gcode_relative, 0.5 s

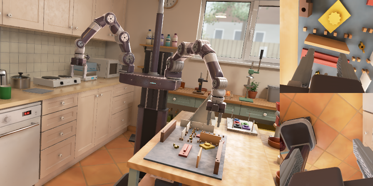R 322 -433 263, 0 0 -100, 0 -100 0, 94. L 408 521 129, -1 0 -100, -3 -100 0, 43. Base. Camera 1751 580 486, -92 -35 -18, -37 93 10

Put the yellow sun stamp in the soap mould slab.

T1 G91 G1 X0.5 Y-0.3 Z-0.2
T2 G91 G1 X50.8 Y-10.3 Z-49.2 A0.2 B0.1 C-0.3 S43.2
